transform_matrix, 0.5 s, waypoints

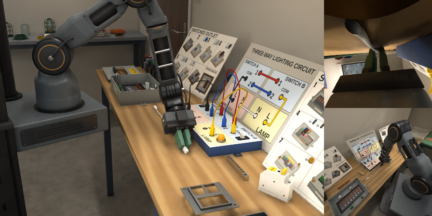R 336 -304 22, -24 -73 -64, 95 -31 0, 11. Base. Camera -266 -1045 492, 54 77 -35, 82 -57 1
matrix: 0.199 0.950 -0.241 0.336 0.608 -0.313 -0.730 -0.304 -0.769 -0.001 -0.639 0.022; gripper: 0.011
base: 0.000 0.000 0.000

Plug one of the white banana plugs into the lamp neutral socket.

matrix: 0.245 0.949 -0.197 0.299 0.750 -0.315 -0.581 -0.283 -0.614 -0.005 -0.789 0.054; gripper: 0.000
